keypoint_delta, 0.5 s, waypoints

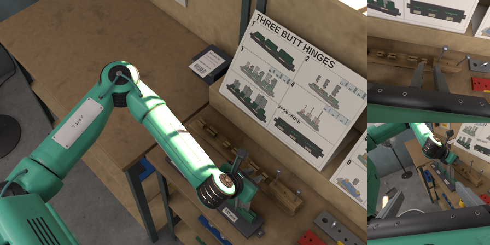R 116 912 173, -40 38 83, 91 5 42, 110. L 141 1077 535, 55 67 51, 68 1 -74, 21. Base. Camera 1227, -4 83 56, 100 5 0

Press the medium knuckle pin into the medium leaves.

R500500500 L594509442504493502505494502 B500500500
